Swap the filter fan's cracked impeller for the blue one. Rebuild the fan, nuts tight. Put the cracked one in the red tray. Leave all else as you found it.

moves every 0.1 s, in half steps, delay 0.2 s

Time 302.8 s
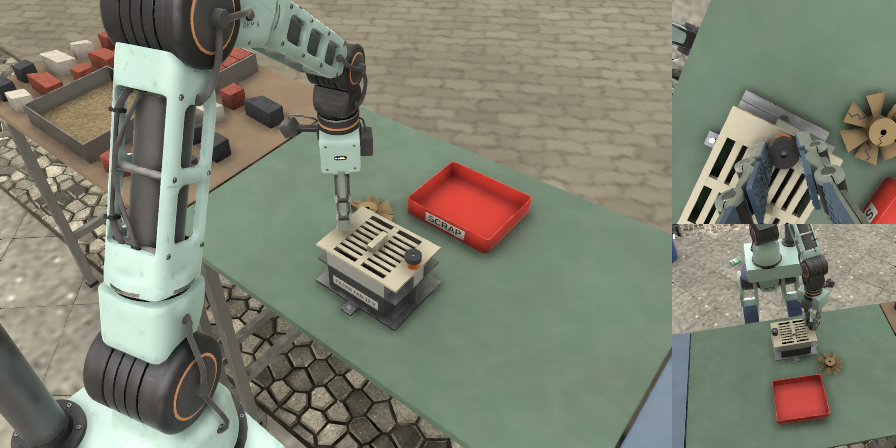C543 R493670440500600500509500600026e462550375

R499500502500620500500e489500506
R499500502498620499500
R499500502500620500500
R499500502500620500500
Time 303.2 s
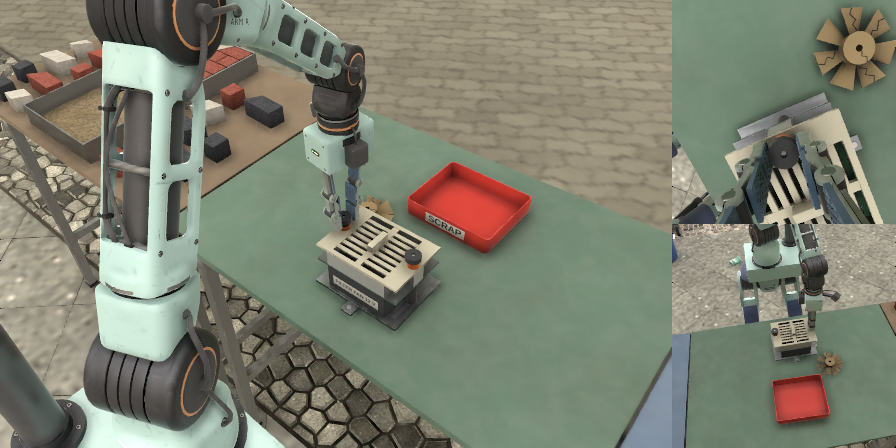C543 R493670439500600500583500555026e458550376

R499500502500620500500
R499500502500592500500
R501500503500544500500
R501500503500512500500
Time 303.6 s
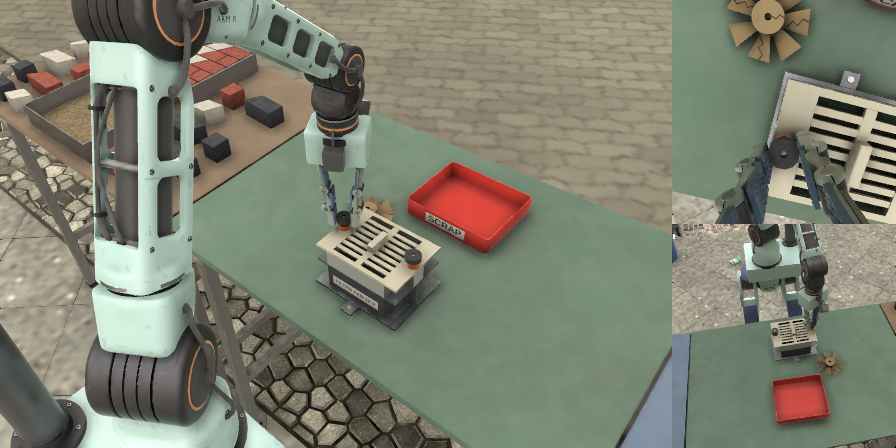C543 R493670439500600500596500471026e454551378

hold
hold
R501500503500498500510
R501500503500498500509
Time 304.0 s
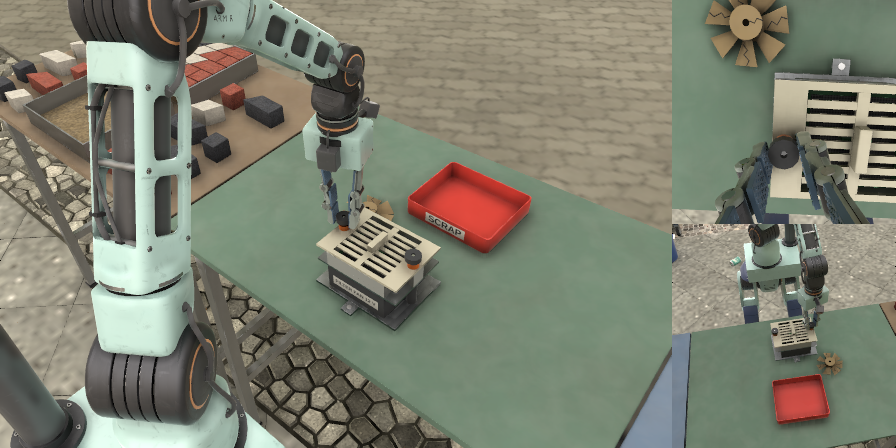C543 R493670439500600500592500460026e453551379

hold
R498500499
R498500499500474500500
R500500500500426500500
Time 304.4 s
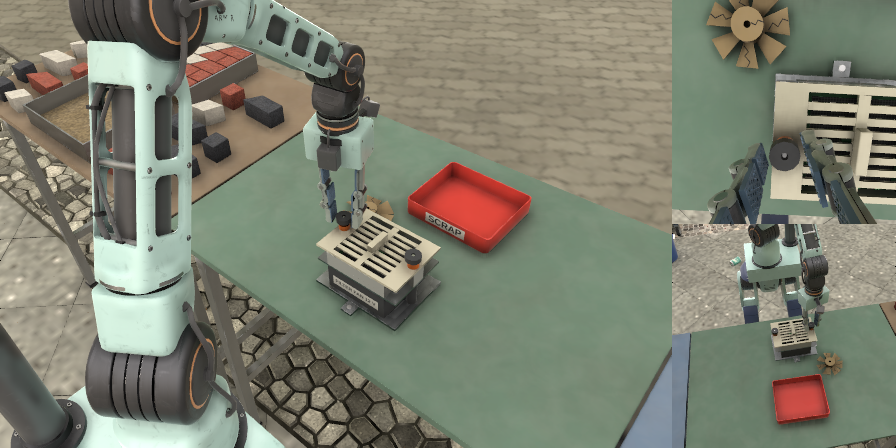C543 R493670440500600500592500461036e453551379

R501500498500392500500
R500500500500382500500
R500500500500380500500
R500500500500382500500
